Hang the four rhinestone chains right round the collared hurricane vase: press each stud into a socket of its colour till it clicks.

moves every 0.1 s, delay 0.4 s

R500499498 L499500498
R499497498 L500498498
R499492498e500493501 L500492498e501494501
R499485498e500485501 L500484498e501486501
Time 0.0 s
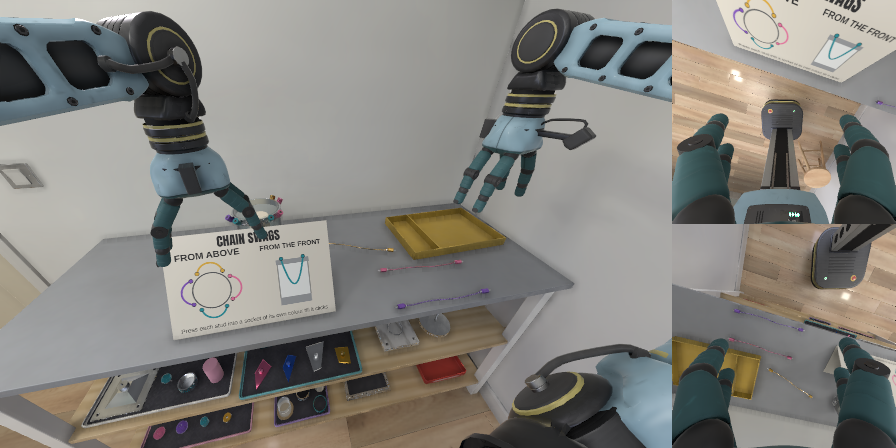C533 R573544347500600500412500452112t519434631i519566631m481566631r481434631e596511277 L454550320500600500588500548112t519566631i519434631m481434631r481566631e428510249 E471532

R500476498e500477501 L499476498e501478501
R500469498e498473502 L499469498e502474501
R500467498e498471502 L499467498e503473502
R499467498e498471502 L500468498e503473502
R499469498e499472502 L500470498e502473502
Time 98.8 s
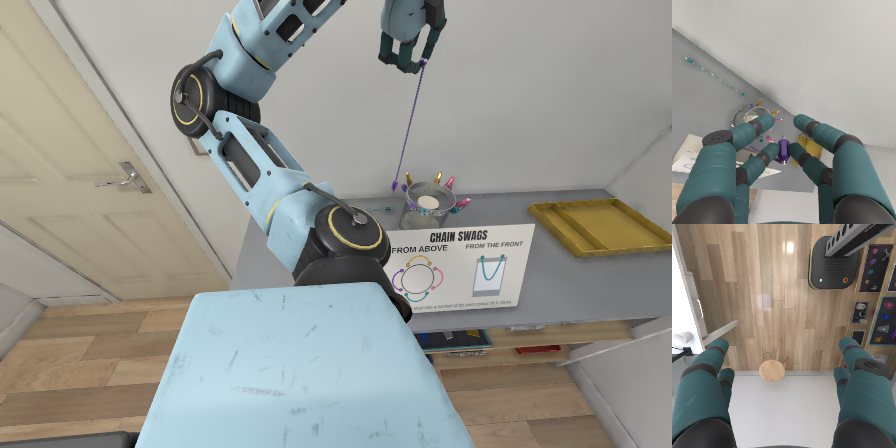C547 R578539114500600500493500600112t519434631i519566631m481566631r481434631e505506122 L535520375535569563566434536019t519517631i519482631m481488633r481513633e457531337 E586546

L497554499491528521500
L497555498490530520500
L497555498490531518500
L496556497490531517500
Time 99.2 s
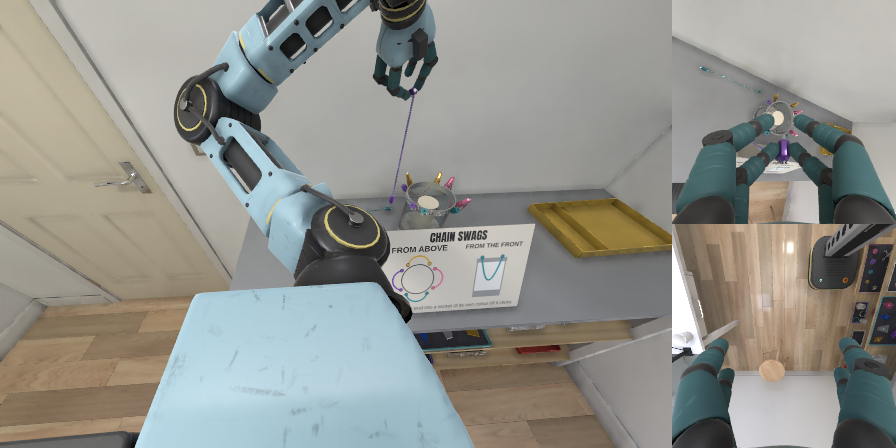C547 R578539114500600500493500600112t519434631i519566631m481566631r481434631e505506122 L534530375533577555581448526019t519517631i519482631m481488633r481513633e456535338 E586546

L496556496490531515500
L496557496489531513500
L496556496489530511500e500514503
L497556496490527508500
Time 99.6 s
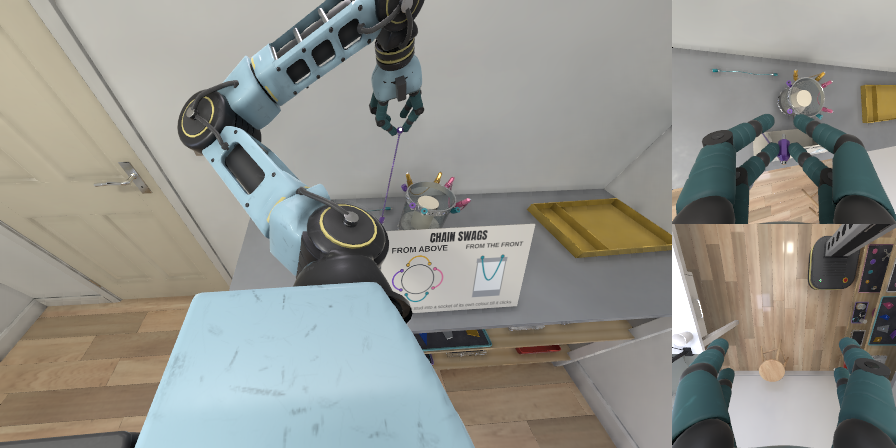C547 R578539114500600500493500600112t519434631i519566631m481566631r481434631e505506122 L533549374527589537595470501019t519517631i519482631m481488633r481513633e455539338 E586546

L497555496492522506500
L497553496494517504500
L497552496495513503500
L497551497496510502500e498507499
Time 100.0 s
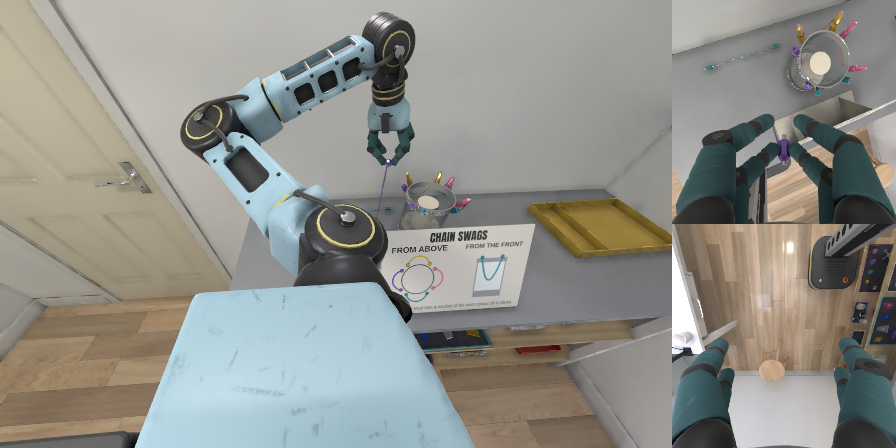C547 R578539114500600500493500600112t519434631i519566631m481566631r481434631e505506122 L532567373521596517594484470019t519517631i519482631m481488633r481513633e454543339 E586546

L497550499497509502500e500509501
L501544504497508501500
L505536511497507501500
L512524522498506501500
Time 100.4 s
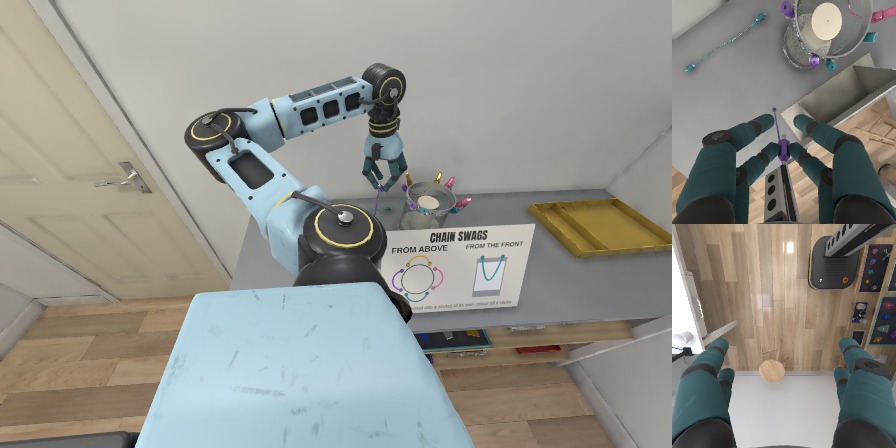C547 R578539114500600500493500600112t519434631i519566631m481566631r481434631e505506122 L531587371517599502584487448019t519517631i519482631m481488633r481513633e453546339 E586546

L518514533499505501500
L523505541499504500500
L526500545499503500500
L527498546500502500500
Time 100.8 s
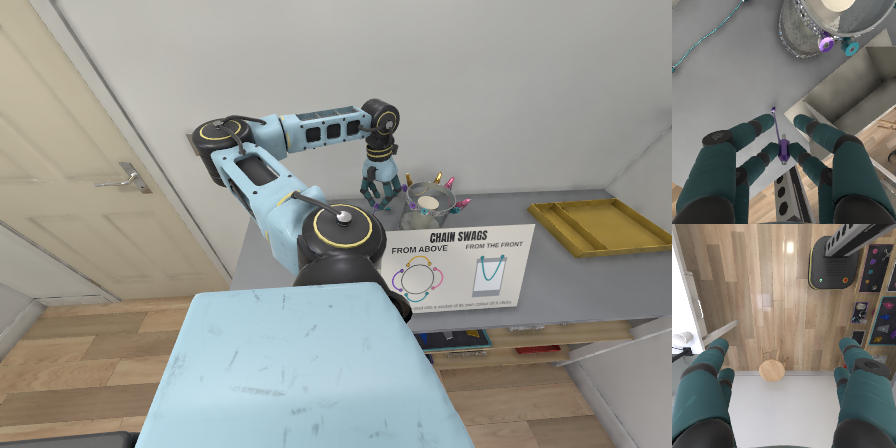C547 R578539114500600500493500600112t519434631i519566631m481566631r481434631e505506122 L532603372515599497579486441019t519517631i519482631m481488633r481513633e455549340 E586546

L527497546500502500500
L526498544501502500500
L524499540501502500500
L522501533
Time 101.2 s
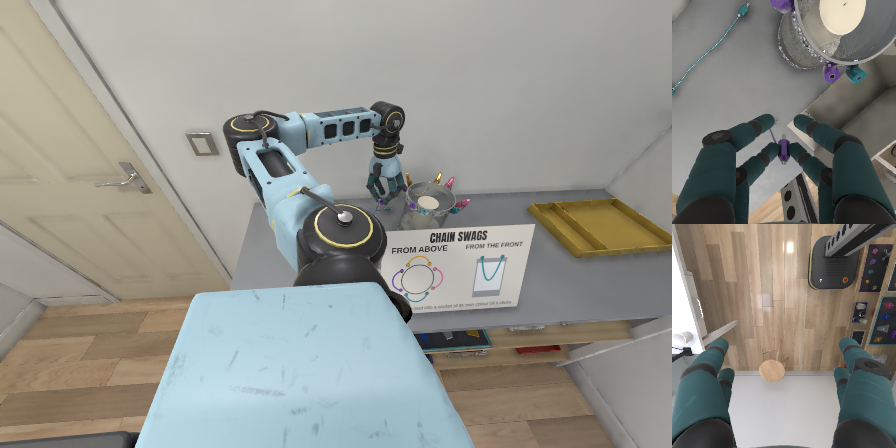C547 R578539114500600500493500600112t519434631i519566631m481566631r481434631e505506122 L538606384514599493576485437019t519517631i519482631m481488633r481513633e465549348 E586546

L519502523
L517502509
L514501495
L512500481e498503501
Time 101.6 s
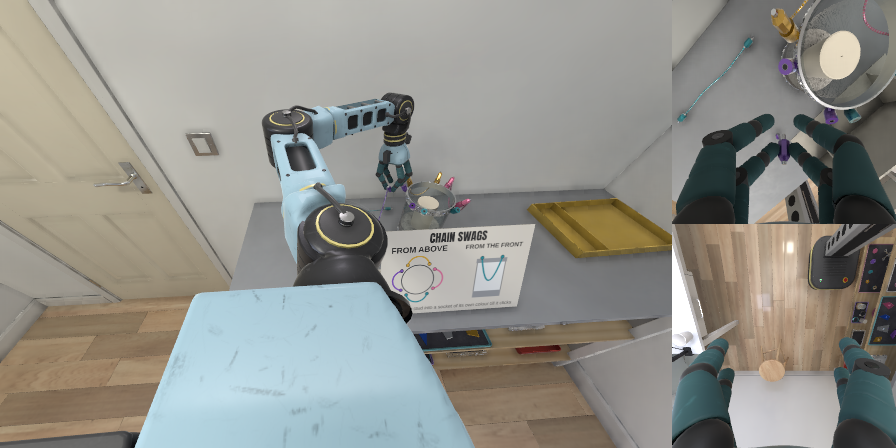C547 R578539114500600500493500600112t519434631i519566631m481566631r481434631e505506121 L546606398513599492574485435019t519517631i519482631m481488633r481513633e479550354 E586546

L511499472
L511499467
L511499465
L510499466
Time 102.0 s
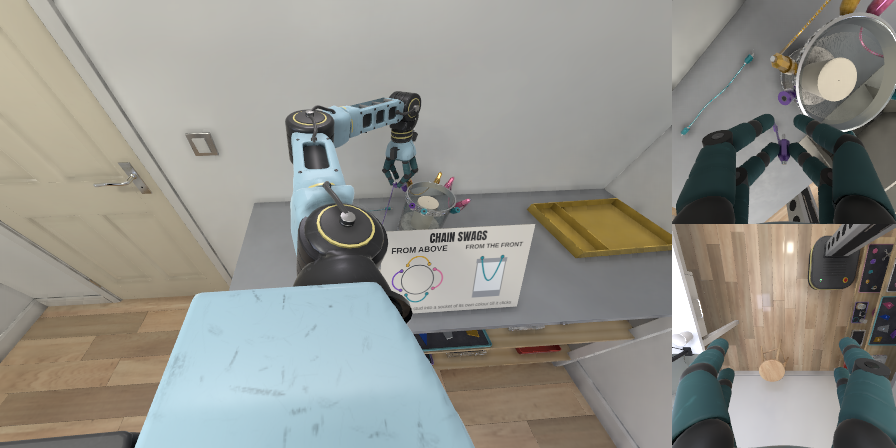C547 R578539114500600500493500600112t519434631i519566631m481566631r481434631e505506121 L552607403513599492574485435019t519517631i519482631m481488633r481513633e487551356 E586546

L509499470
L507499476
L505500482
hold
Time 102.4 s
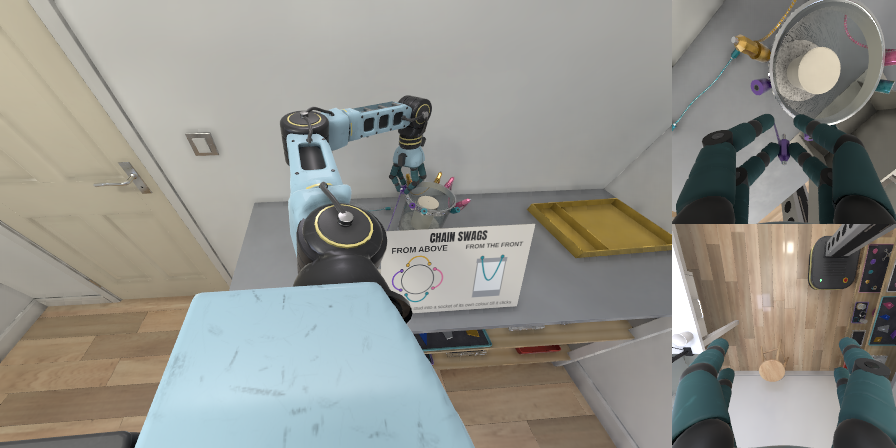C547 R578539114500600500493500600112t519434631i519566631m481566631r481434631e505506122 L556607394513599494574486435019t519517631i519482631m481488633r481513633e485551356 E586546

hold
L499499498
hold
hold
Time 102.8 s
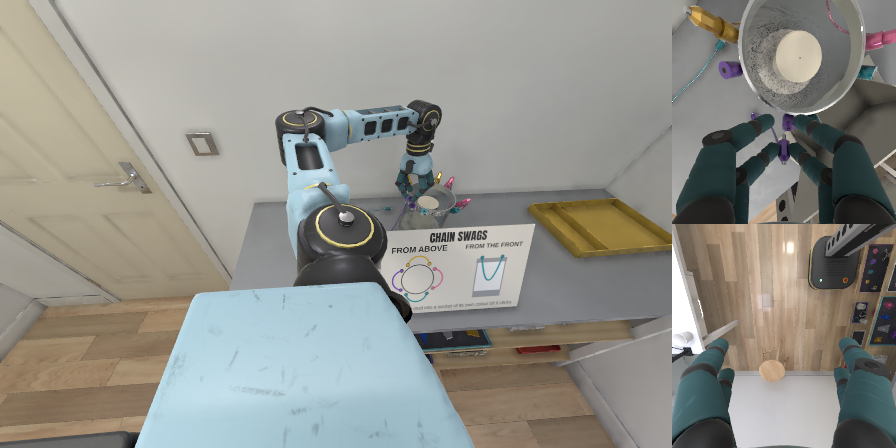C547 R578539114500600500493500600112t519434631i519566631m481566631r481434631e505506122 L559607386513599494574486435019t519517631i519482631m481488633r481513633e483551356 E586546

hold
hold
L498499499
hold
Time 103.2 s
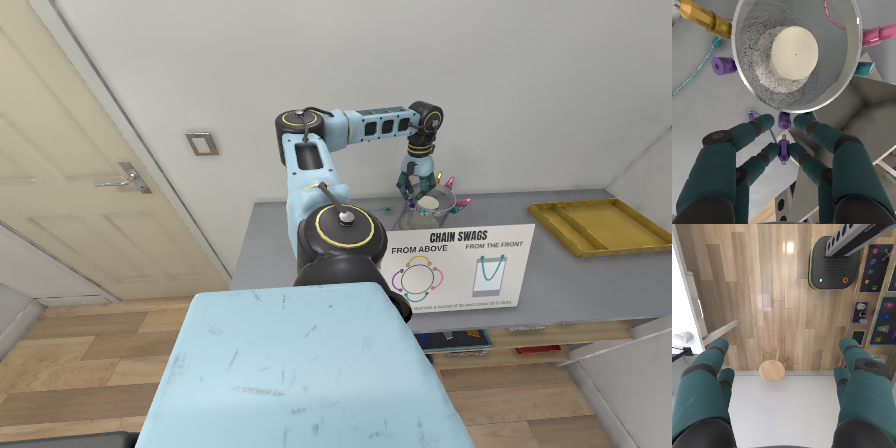C547 R578539114500600500493500600112t519434631i519566631m481566631r481434631e505506122 L559607384513599493574486435019t519517631i519482631m481488633r481513633e483551355 E586546

hold
hold
hold
L499499500
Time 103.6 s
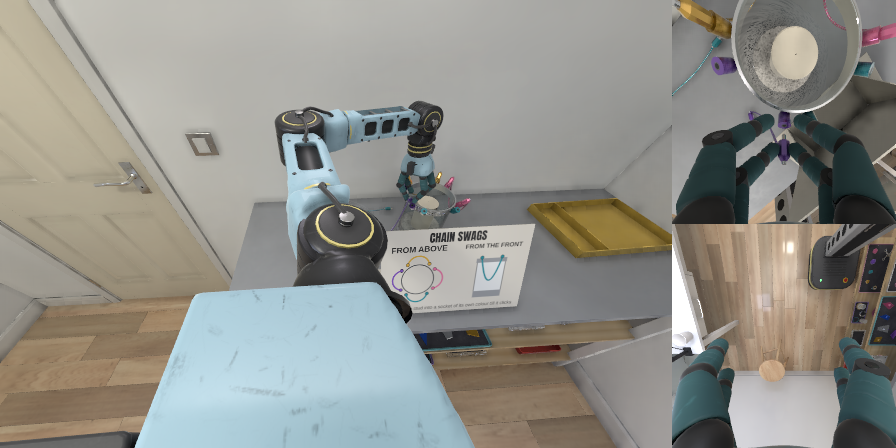C547 R578539114500600500493500600112t519434631i519566631m481566631r481434631e505506122 L559607384513599493574486435019t519517631i519482631m481488633r481513633e483551356 E586546

hold
L500501500
L501504500
L503507501
L504508501
L505509502
L505509503
L503507503
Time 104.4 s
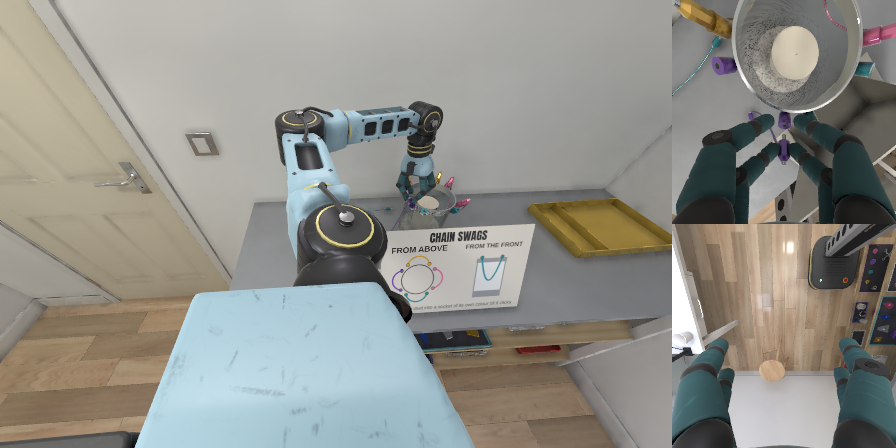C547 R578539114500600500493500600112t519434631i519566631m481566631r481434631e505506122 L559607384513599493574486435019t519517631i519482631m481488633r481513633e483551356 E586546

L502505502
hold
L500501500
hold
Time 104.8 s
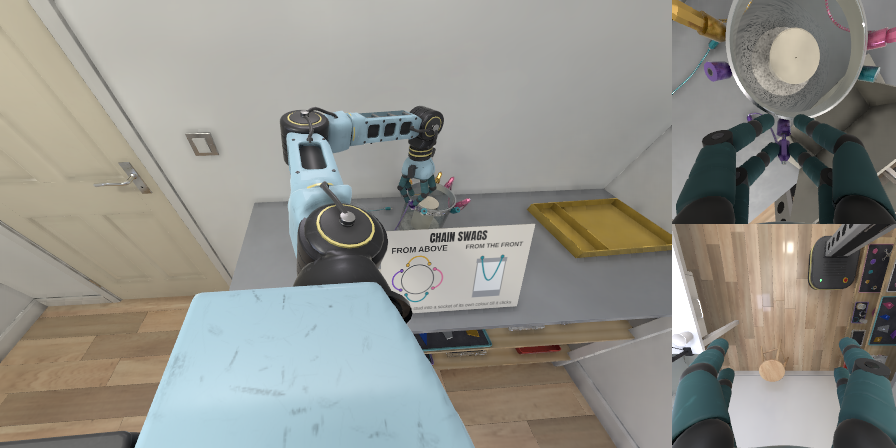C547 R578539114500600500493500600112t519434631i519566631m481566631r481434631e505506122 L561611385513599493574486435019t519517631i519482631m481488633r481513633e485551356 E586546

hold
hold
hold
Lm500501499r500498499
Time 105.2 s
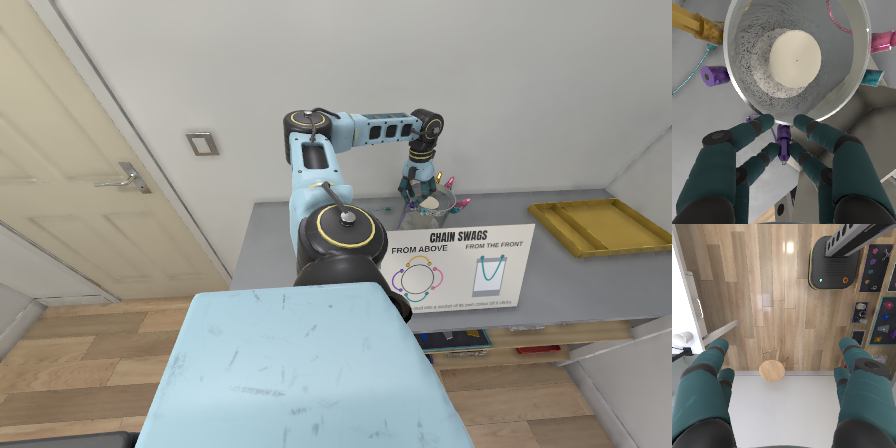C547 R578539114500600500493500600112t519434631i519566631m481566631r481434631e505506122 L562612386513599493574485435019t519517631i519482631m481488633r481513633e486551356 E586546

Lm500501500r500501500
Lt500502500i500498500m500498500r500502500
Lt500505500i500495500m500497500r500504500
Lt500502500i500498500
Lt500499500m500497499r500503499
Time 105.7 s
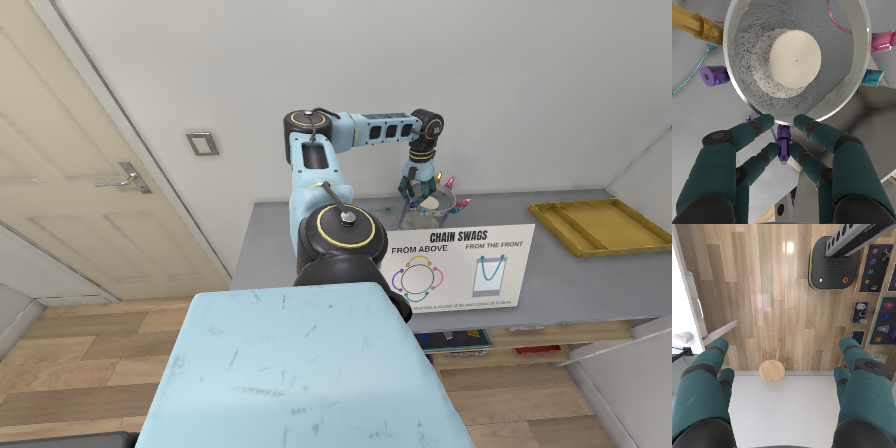C547 R578539114500600500493500600112t519434631i519566631m481566631r481434631e505506122 L562612386513599493574486435019t519517631i519482631m481487633r481513633e486551356 E586546

Lt500498500i500501500m500494499r500506499
Lt500499500m500496498r500504498
Li500501500r500502499
Lm500500499
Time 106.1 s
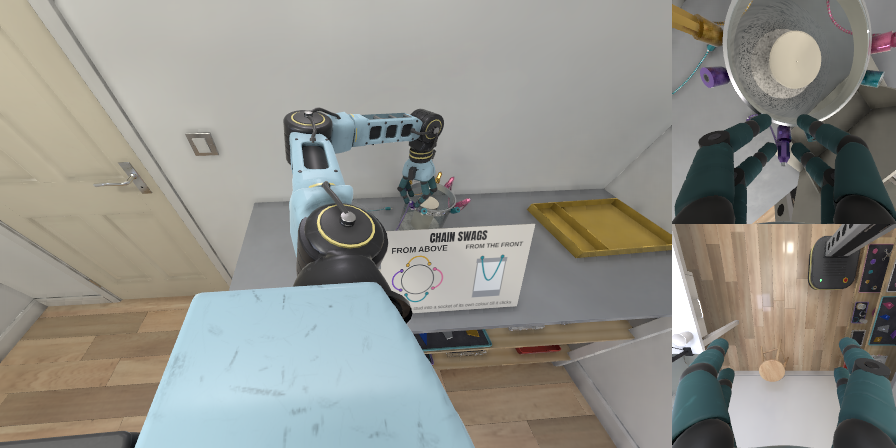C547 R578539114500600500493500600112t519434631i519566631m481566631r481434631e505506122 L562612386513599493574486435025t519520631i519479631m481484633r481517633e486551356 E586546

L497497498r500499500
L495494496
L493491494
L491489493
L492490494
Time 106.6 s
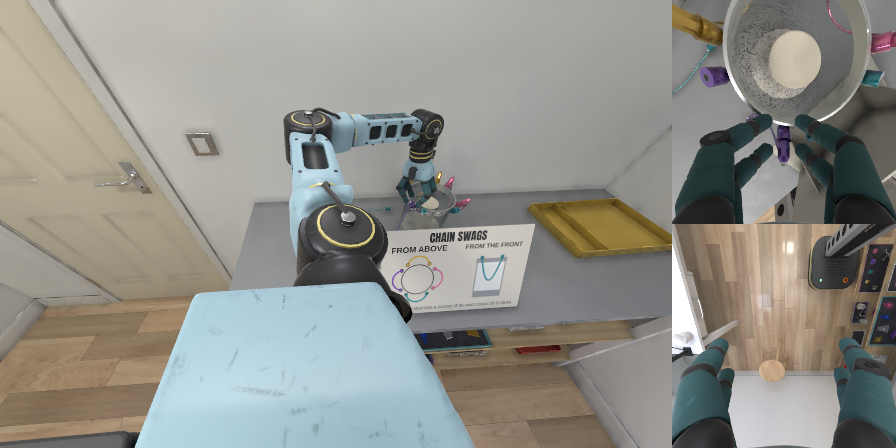C547 R578539114500600500493500600112t519434631i519566631m481566631r481434631e505506122 L562612386513599493574486435022t519519631i519480631m481480631r481520632e486551356 E586546

hold
hold
hold
hold
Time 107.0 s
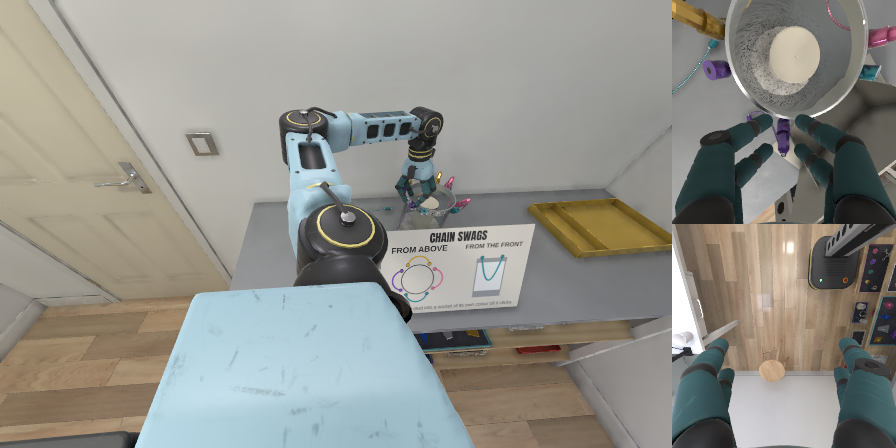C547 R578539114500600500493500600112t519434631i519566631m481566631r481434631e505506122 L560610384513599493574486435022t519519631i519481631m481480631r481520632e484551356 E586546

Lm500511499r500488498
hold
Lm500511498r500488498
Lm500508498r500492498
hold
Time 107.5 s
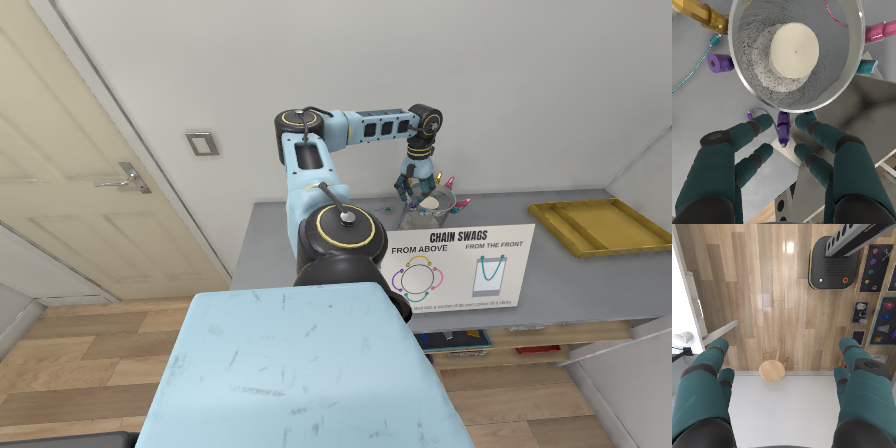C547 R578539114500600500493500600112t519434631i519566631m481566631r481434631e505506122 L559608384513599493574486435022t519519631i519481631m481480631r481520632e483550355 E586546

hold
hold
hold
hold
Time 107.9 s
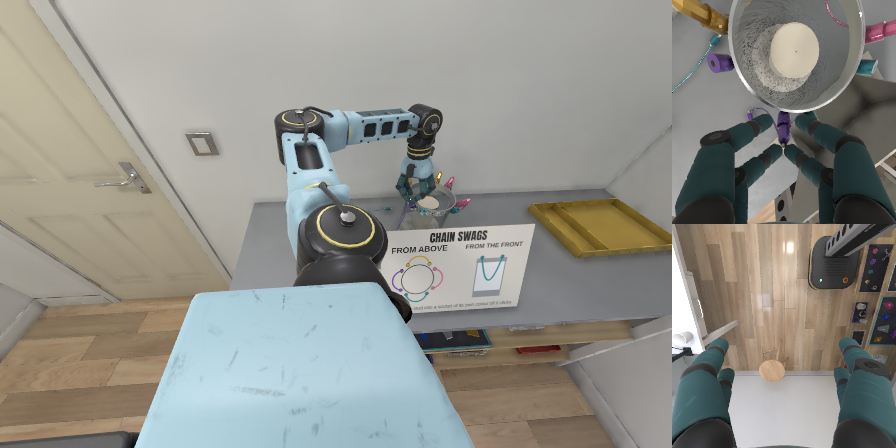C547 R578539114500600500493500600112t519434631i519566631m481566631r481434631e505506122 L559608384513599493574486435022t519519631i519481631m481492630r481507629e483550355 E586546

L500502500
L502505501
L503507502
L503507503
L504508503m500504500
L505509504m500506499r500496500
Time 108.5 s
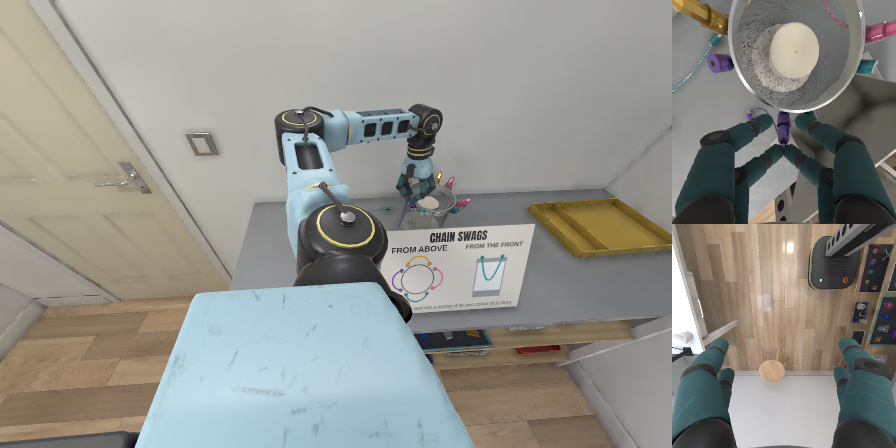C547 R578539114500600500493500600112t519434631i519566631m481566631r481434631e505506122 L559609384513599493574486435022t519519631i519481631m481493629r481506629e483550355 E586546

Lm500508499r500494500
Lm500510498r500492499
L504509504m500511497r500491498
L504509504m500513495r500489497
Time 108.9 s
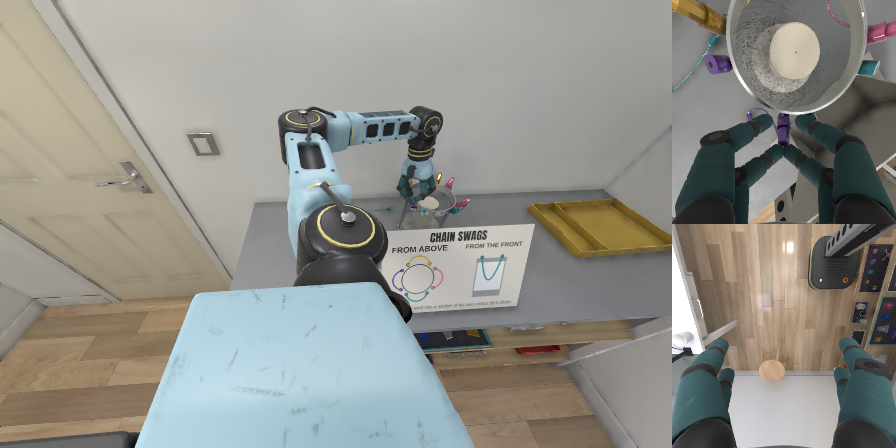C546 R578539114500600500493500600112t519434631i519566631m481566631r481434631e506506123 L560610385513599493574486435022t519519631i519481631m481493629r481506629e485551357 E586546

hold
hold
L503507503t500499500i500502500m500487500r500514500
L500503501m500485500r500516500
L492494499501498501500m500483500r500518501e487502497
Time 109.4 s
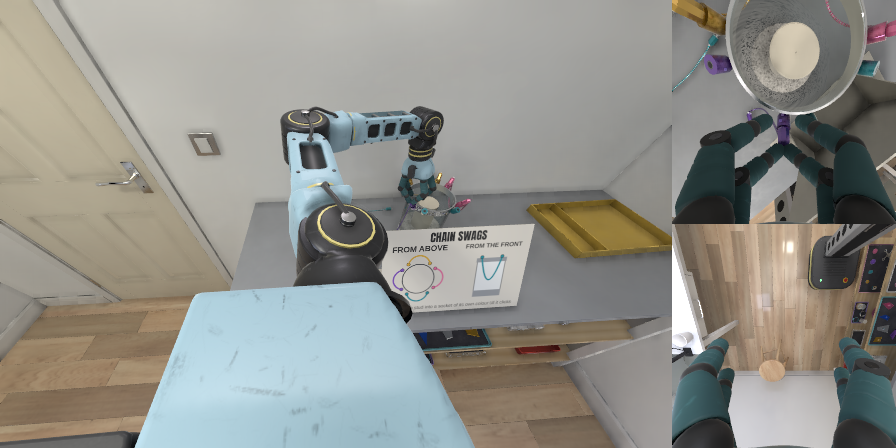C546 R578539114500600500493500600112t519434631i519566631m481566631r481434631e506506123 L561610385513599493574485435022t519519631i519481631m481493631r481506631e486551358 E586546

L481483495502496502500m500492500r500509501
L466480490504493504500m500500501r500500501
L456488488506491506500m500504500r500496500
L453510489506490507500
L456533492504491506500m500502500
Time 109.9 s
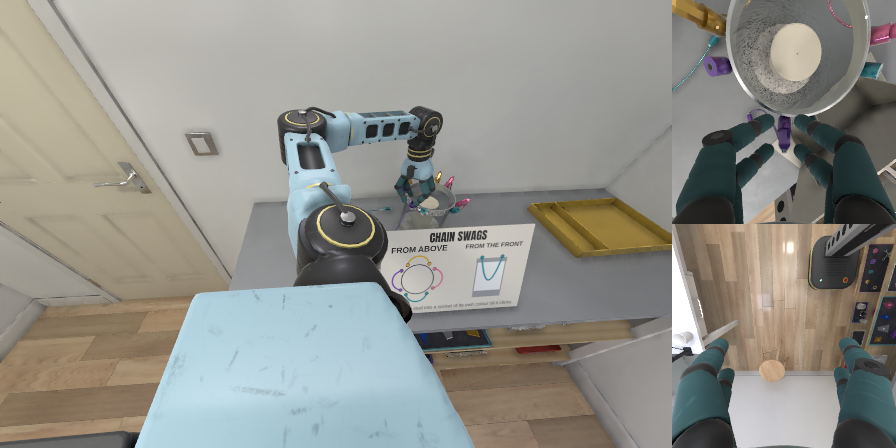C547 R577539114500600500493500600112t519434631i519566631m481566631r481434631e505506121 L560610384513599493575486435020t519518631i519482631m481481631r481519631e483551356 E586546

L462554495503493505500e480498490
L469566496e486500493
L476571496501497502500e497505499
L481571496
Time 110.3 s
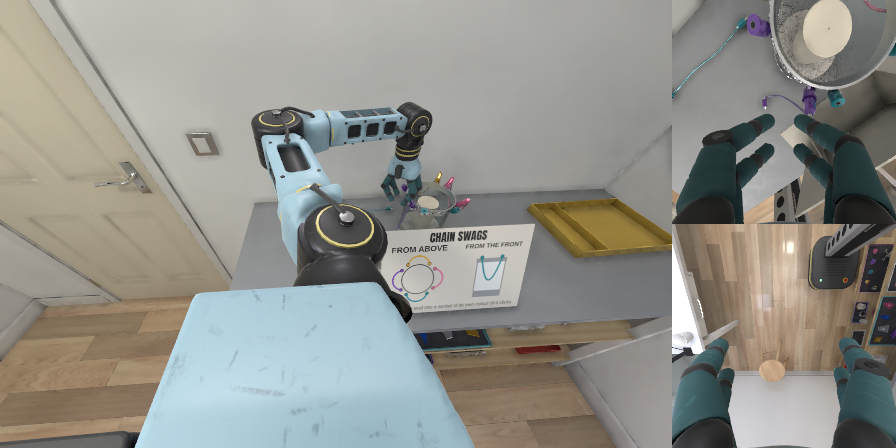C547 R578539114500600500493500600112t519434631i519566631m481566631r481434631e505506122 L547608382507600501581495442019t519518631i519483631m481482631r481519631e474549353 E586546

L488567497501499501500
L493560498
L497547499
L498534500
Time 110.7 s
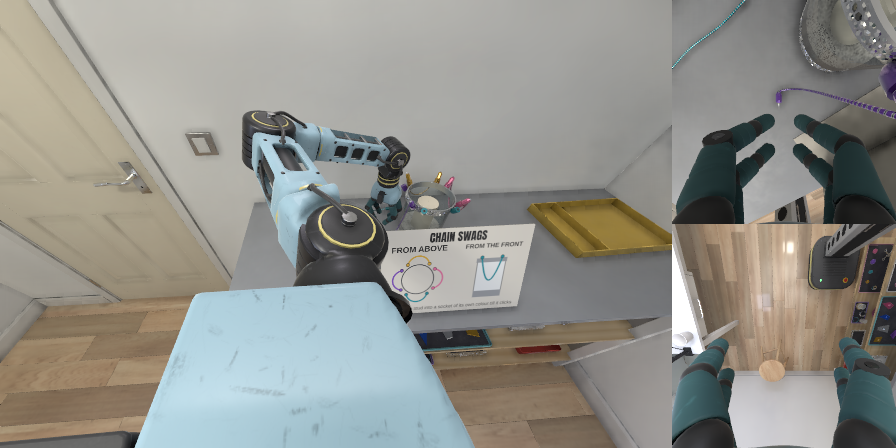C547 R578539114500600500493500600112t519434631i519566631m481566631r481434631e505506122 L537629380503600502585499447019t519518631i519483631m481482631r481518631e468549350 E586546

L499519500
hold
hold
hold
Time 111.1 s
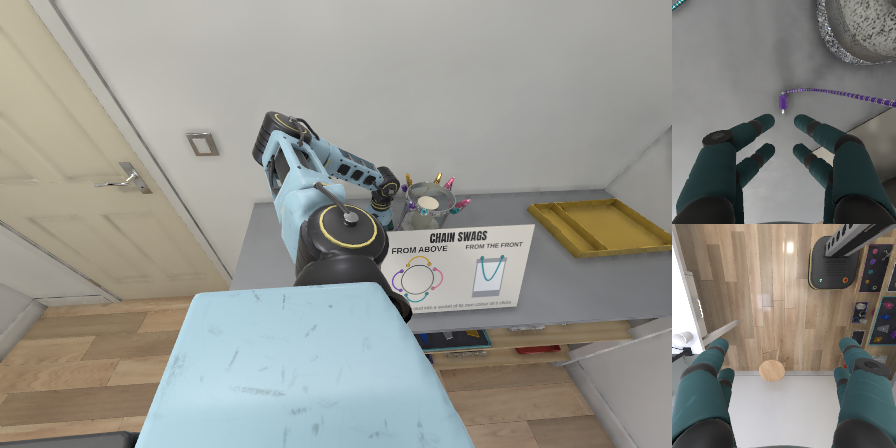C547 R578539114500600500493500600112t519434631i519566631m481566631r481434631e505506121 L535648380502600503585500447019t519518631i519483631m481482631r481518631e474551352 E586546

hold
hold
hold
hold
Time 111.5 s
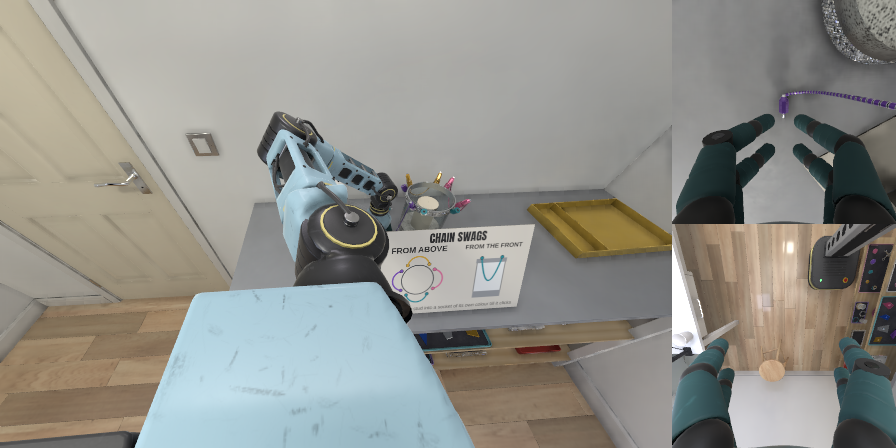C547 R578539114500600500493500600112t519434631i519566631m481566631r481434631e505506121 L534652380502600503585500447019t519518631i519483631m481482631r481518631e476552353 E586546

L500500500
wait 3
L502504503
L505509508e510506505
L509516515e519509505
L512521520501500500500
L512523520
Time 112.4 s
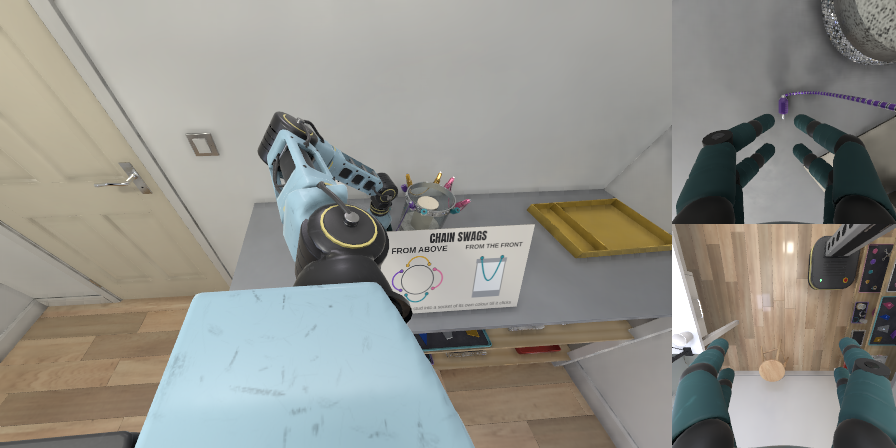C547 R578539114500600500493500600112t519434631i519566631m481566631r481434631e505506121 L535652380502600503585500447019t519518631i519483631m481482631r481518631e476552354 E586546

L509522517
L506517511
L503512506
L501506503
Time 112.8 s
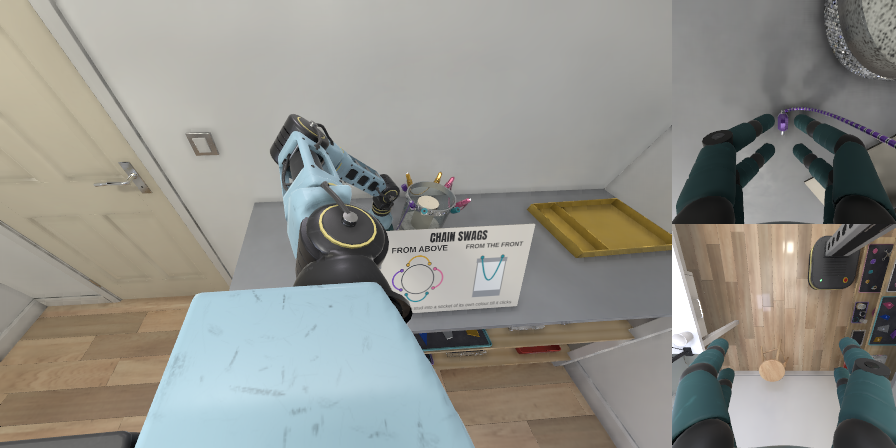C547 R578539114500600500493500600112t519434631i519566631m481566631r481434631e505506122 L537656384502600503585500447019t519518631i519483631m481482631r481518631e482554355 E586546

hold
L500501500
hold
hold
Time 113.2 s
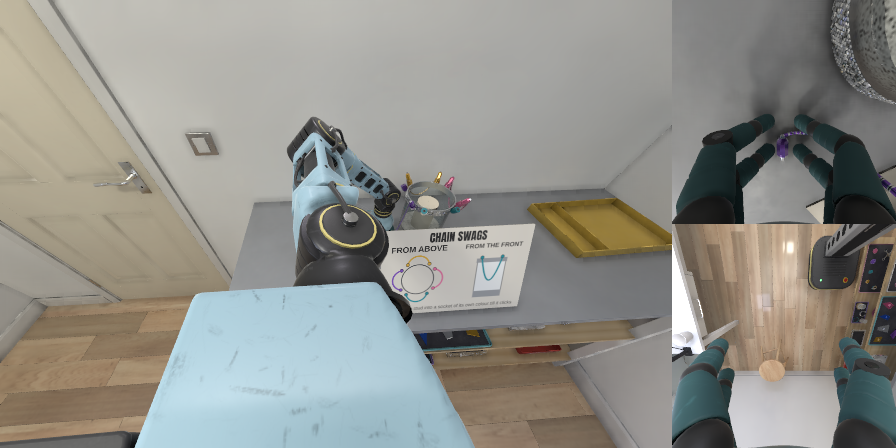C547 R578539114500600500493500600112t519434631i519566631m481566631r481434631e505506122 L540662388502600503585500447019t519518631i519483631m481482631r481518631e490556357 E586546

hold
hold
hold
hold
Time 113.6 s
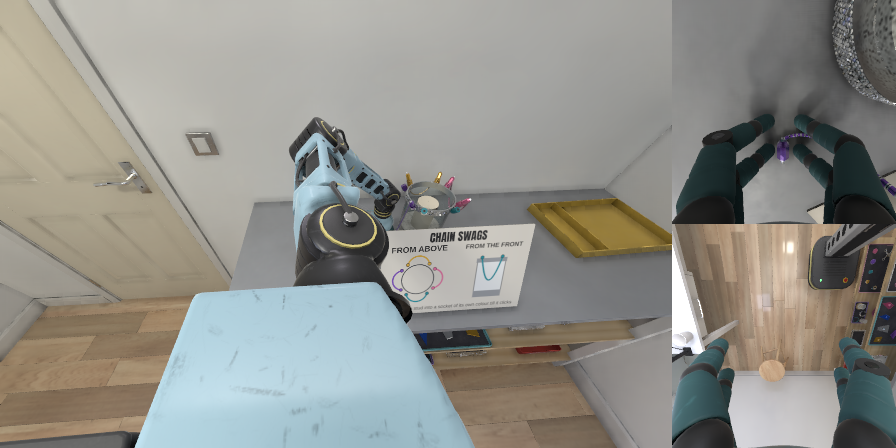C547 R578539114500600500493500600112t519434631i519566631m481566631r481434631e505506122 L540663389502600504585500447019t519518631i519483631m481482631r481518631e491556357 E586546

hold
hold
Lm500501500r500499500
Lm500508500r500492500
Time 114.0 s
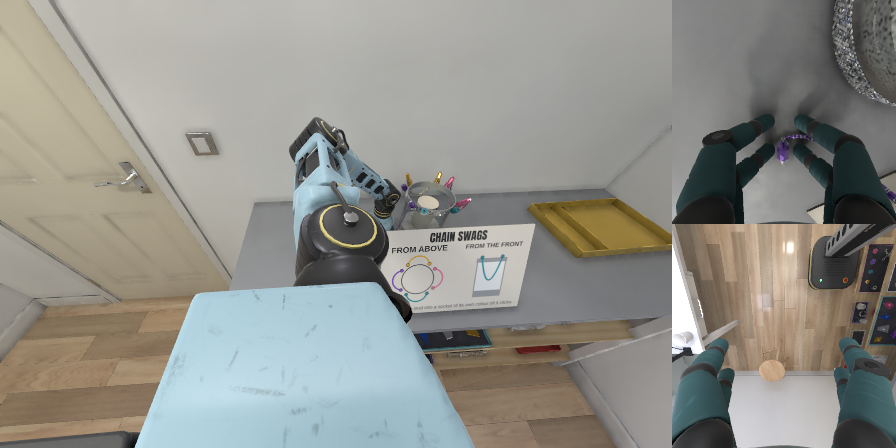C547 R578539114500600500493500600112t519434631i519566631m481566631r481434631e505506122 L540663389502600504585500447019t519518631i519483631m481482631r481518631e491556357 E586546

Lr500492500
hold
Lm500507499r500493499
Lm500511498r500489498
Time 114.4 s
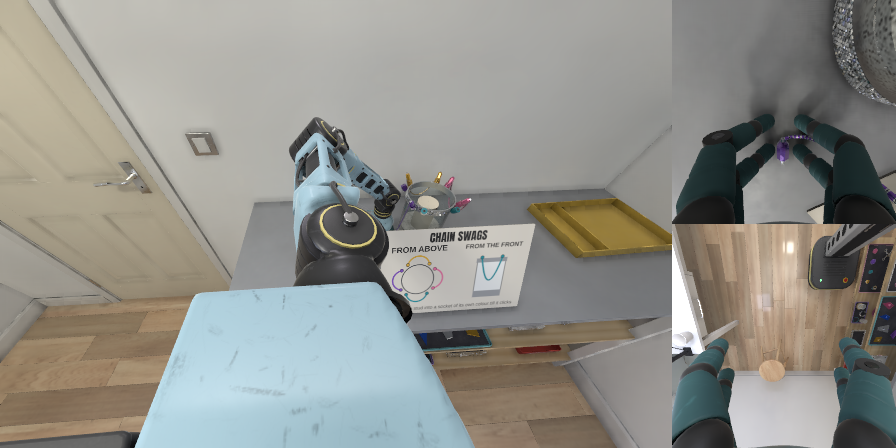C547 R578539114500600500493500600112t519434631i519566631m481566631r481434631e505506122 L540663389502600504585500447019t519518631i519483631m481483631r481517631e491556357 E586546

Lm500512497r500489498
Lm500513496r500487497
Lm500516494r500485494
Lm500517493r500484493
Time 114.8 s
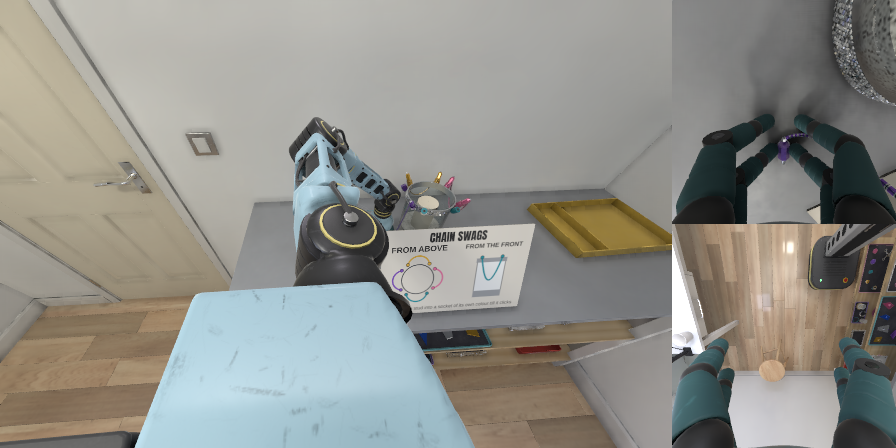C547 R578539114500600500493500600112t519434631i519566631m481566631r481434631e505506122 L540663389502600504585500447019t519518631i519483631m481487632r481513632e491556357 E586546

Lr500485494
hold
hold
hold
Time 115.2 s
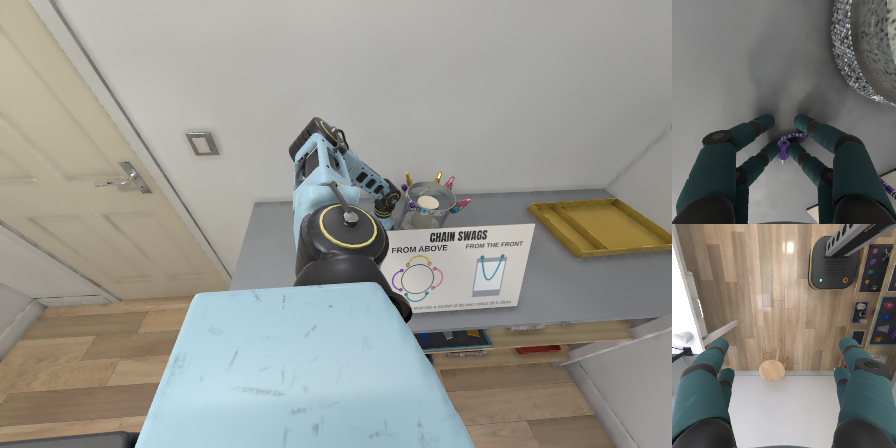C547 R578539114500600500493500600112t519434631i519566631m481566631r481434631e505506122 L540662389502600504585500447019t519518631i519483631m481487633r481512633e491556357 E586546

hold
L498497500
L497493500
L495483501501498500500
L493472500503496501500
L490459501507490502500
L488448501511484504500e464490490
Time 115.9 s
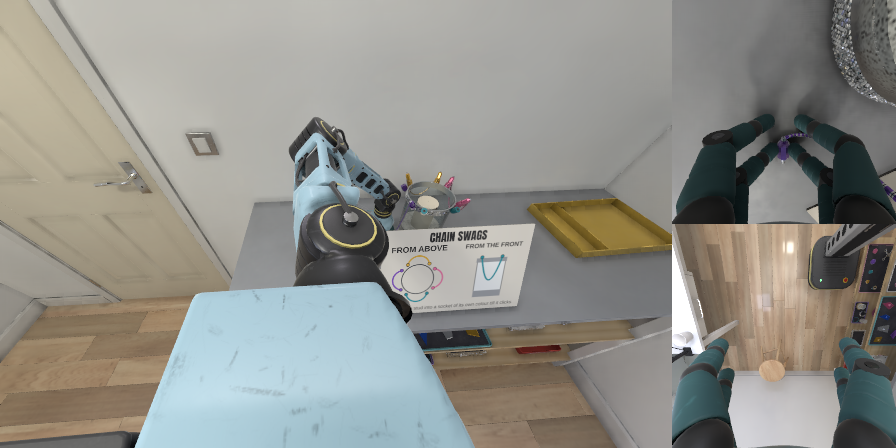C547 R578539114500600500493500600112t519434631i519566631m481566631r481434631e505506122 L540662389502600504585500447019t519518631i519483631m481487633r481512633e491556357 E586546

L486438502516478505500e464489488
L487432503520473505500e468490488
L489430506523471504500
L493431509524469503500
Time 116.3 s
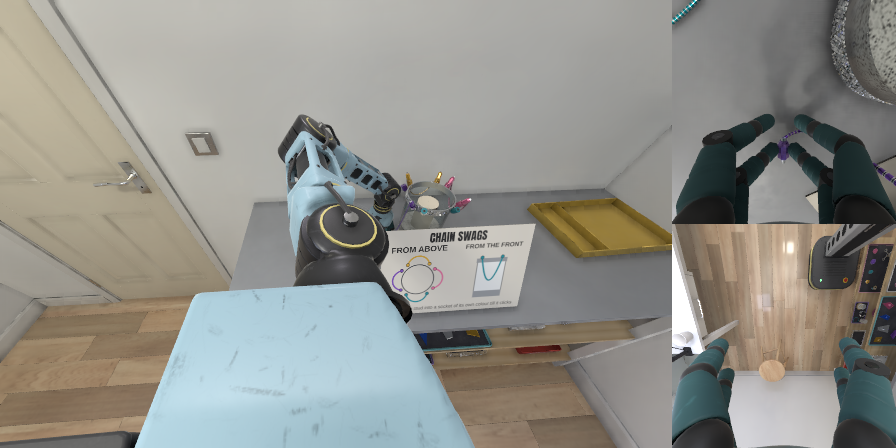C547 R578539114500600500493500600112t519434631i519566631m481566631r481434631e505506121 L539657389502600506586501449019t519518631i519483631m481487633r481512633e484554356 E586546

L498434513525469500500
L502437517526470498500
L505441520527471496500e509501504
L507446522528472495500
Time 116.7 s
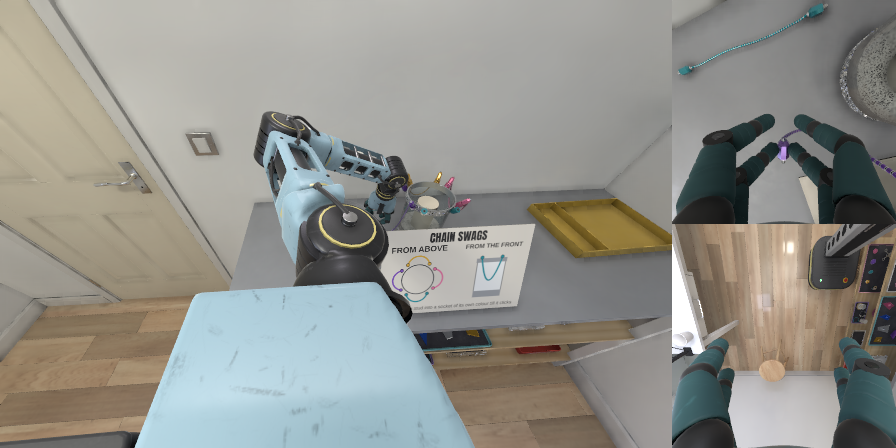C547 R578539114500600500493500600112t519434631i519566631m481566631r481434631e505506122 L534635390493597525596513477019t519518631i519483631m481487633r481512633e473550352 E586546

L511457526529473495500
L514470531531475495500
L521483533532477495500
L525493531532479494500
